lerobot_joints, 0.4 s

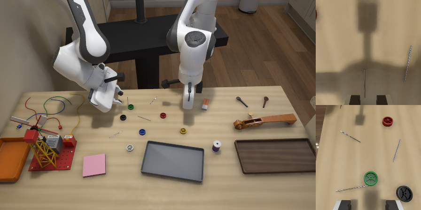R joints -5 25 12 125 73 37 47, 613 -231 61, 17 67 -72, 97 -26 -1, 40. L joints 11 44 19 93 -18 46 -72, 671 45 50, 0 0 -100, -94 34 0, 19. Camera 1274 -221 738, -64 15 -75, 23 97 -1
{"right_j1.pos": -5.0, "right_j2.pos": 25.3, "right_j3.pos": 11.8, "right_j4.pos": 125.5, "right_j5.pos": 73.0, "right_j6.pos": 37.3, "right_j7.pos": 46.8, "right_grip.pos": 50, "left_j1.pos": 11.1, "left_j2.pos": 43.7, "left_j3.pos": 18.9, "left_j4.pos": 93.3, "left_j5.pos": -18.0, "left_j6.pos": 46.3, "left_j7.pos": -72.5, "left_grip.pos": 23}

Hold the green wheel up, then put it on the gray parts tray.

{"right_j1.pos": -2.9, "right_j2.pos": 31.2, "right_j3.pos": 13.0, "right_j4.pos": 121.4, "right_j5.pos": 75.3, "right_j6.pos": 33.8, "right_j7.pos": 45.4, "right_grip.pos": 50, "left_j1.pos": 11.4, "left_j2.pos": 47.8, "left_j3.pos": 17.8, "left_j4.pos": 91.7, "left_j5.pos": -19.3, "left_j6.pos": 43.5, "left_j7.pos": -73.1, "left_grip.pos": 23}
